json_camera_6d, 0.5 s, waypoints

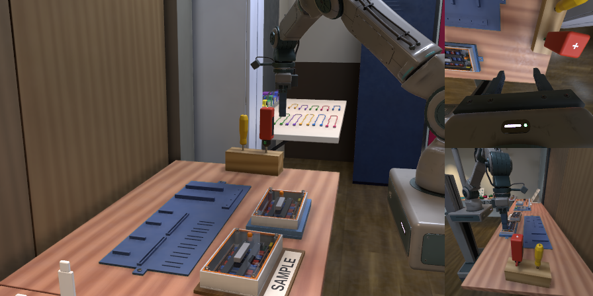R 188 -117 1490, 1 97 24, 11 -24 97, 62. Base. Camera 470, 0 -97 -24
{"arm": {"position": [0.188, -0.117, 1.490], "rotation": [-0.994, -0.020, 0.104, 0.106, -0.235, 0.966], "gripper": 0.062}, "base": [0.000, 0.000, 0.000]}

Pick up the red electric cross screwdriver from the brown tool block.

{"arm": {"position": [0.194, -0.164, 1.575], "rotation": [-0.938, -0.086, 0.336, 0.347, -0.230, 0.909], "gripper": 0.062}, "base": [0.000, 0.000, 0.000]}
